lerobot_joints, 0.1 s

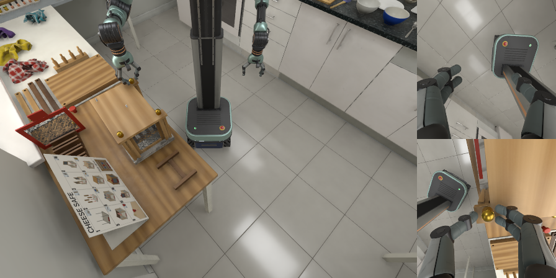R joints -5 34 115 35 -106 68, 383 -362 1042, 0 -1 -100, 58 -81 1, 30, tips 0 -24 145, 12 23 146, -12 23 146. L joints -48 12 108 9 -60 94, 115 289 829, 0 0 -100, 1 -100 0, 90, tips 0 54 145, 12 -53 147, -12 -53 147. Torso joints 932. Base. Camera 1136 29 1734, -51 -2 -86, 0 100 -2
{"right_j1.pos": -4.9, "right_j2.pos": 34.4, "right_j3.pos": 114.8, "right_j4.pos": 35.2, "right_j5.pos": -105.5, "right_j6.pos": 68.5, "right_grip.pos": 23, "right_thumb_x.pos": 0.0, "right_thumb_y.pos": -23.7, "right_thumb_z.pos": 145.1, "right_index_x.pos": 11.5, "right_index_y.pos": 23.0, "right_index_z.pos": 146.4, "right_middle_x.pos": -11.5, "right_middle_y.pos": 23.0, "right_middle_z.pos": 146.3, "left_j1.pos": -47.8, "left_j2.pos": 11.9, "left_j3.pos": 107.7, "left_j4.pos": 9.4, "left_j5.pos": -59.6, "left_j6.pos": 94.4, "left_grip.pos": 71, "left_thumb_x.pos": 0.0, "left_thumb_y.pos": 54.1, "left_thumb_z.pos": 145.3, "left_index_x.pos": 11.5, "left_index_y.pos": -52.6, "left_index_z.pos": 146.7, "left_middle_x.pos": -11.5, "left_middle_y.pos": -52.9, "left_middle_z.pos": 146.8, "t1.pos": 932.2, "forward.pos": 0.0, "left.pos": 0.0, "turn_left.pos": 0.0}

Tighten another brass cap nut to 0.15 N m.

{"right_j1.pos": -5.4, "right_j2.pos": 35.2, "right_j3.pos": 115.0, "right_j4.pos": 36.0, "right_j5.pos": -104.8, "right_j6.pos": 41.2, "right_grip.pos": 24, "right_thumb_x.pos": 0.0, "right_thumb_y.pos": -23.8, "right_thumb_z.pos": 145.1, "right_index_x.pos": 11.5, "right_index_y.pos": 23.2, "right_index_z.pos": 146.3, "right_middle_x.pos": -11.5, "right_middle_y.pos": 23.3, "right_middle_z.pos": 146.2, "left_j1.pos": -47.8, "left_j2.pos": 11.9, "left_j3.pos": 107.7, "left_j4.pos": 9.4, "left_j5.pos": -59.6, "left_j6.pos": 94.4, "left_grip.pos": 71, "left_thumb_x.pos": 0.0, "left_thumb_y.pos": 54.1, "left_thumb_z.pos": 146.1, "left_index_x.pos": 11.5, "left_index_y.pos": -52.2, "left_index_z.pos": 146.5, "left_middle_x.pos": -11.5, "left_middle_y.pos": -53.2, "left_middle_z.pos": 146.8, "t1.pos": 932.2, "forward.pos": -0.1, "left.pos": 0.0, "turn_left.pos": 0.0}
